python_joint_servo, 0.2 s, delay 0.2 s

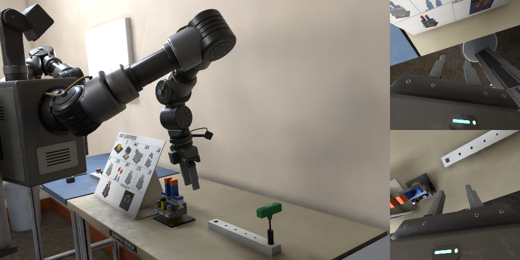R joints 130 44 -145 143 -57 -10 -159, 377 -346 171, 15 -6 -99, -43 -90 -1, 50. L joints 120 27 -110 139 -66 13 155, 368 182 228, 0 0 -100, -71 -70 0, 44. Torso joints 763. Base. Camera -523 -1140 500, 76 64 -14, 64 -77 -7
right.servo_j([2.271, 0.774, -2.528, 2.498, -0.993, -0.175, -2.778])
right.gripper.move(0.050)
left.servo_j([2.093, 0.473, -1.918, 2.430, -1.158, 0.233, 2.706])
left.gripper.move(0.044)
torso.move(0.763)
base.move(0.000, 0.000, 0.000)

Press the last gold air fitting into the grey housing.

right.servo_j([2.270, 0.768, -2.528, 2.494, -0.997, -0.169, -2.773])
left.servo_j([2.094, 0.475, -1.918, 2.431, -1.159, 0.233, 2.706])
base.move(0.000, 0.000, 0.001)
